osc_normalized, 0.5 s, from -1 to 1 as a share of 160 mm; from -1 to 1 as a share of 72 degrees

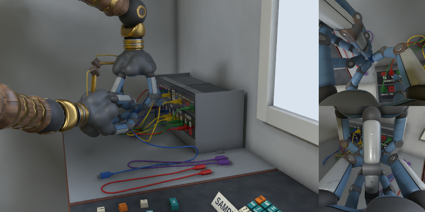R 588 111 970, 54 82 -17, 52 -49 -70, 13, tips 0 -16 179, 17 0 179, 0 17 180, -16 0 180. L 607 140 967, 0 0 -100, -84 55 0, 9, tips 0 15 162, 115 0 177, 0 -14 162, -116 0 177. Base. Camera 727 -830 1209, -5 97 -23, 100 5 -3

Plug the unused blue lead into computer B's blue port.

[0.020, 0.023, 0.020, 0.000, 0.000, 0.000, 0.99, 0.000, 0.048, 0.000, -0.049, 0.001, -0.006, 0.000, -0.004, -0.003, -0.008, 0.000, -0.003, 0.000, 0.001, 0.018, 0.000, 0.000, 0.000, 0.91, 0.000, 0.042, 0.026, 0.000, 0.000, 0.000, -0.007, -0.058, 0.038, 0.000, 0.000, 0.000, 0.000, 0.000, 0.000]
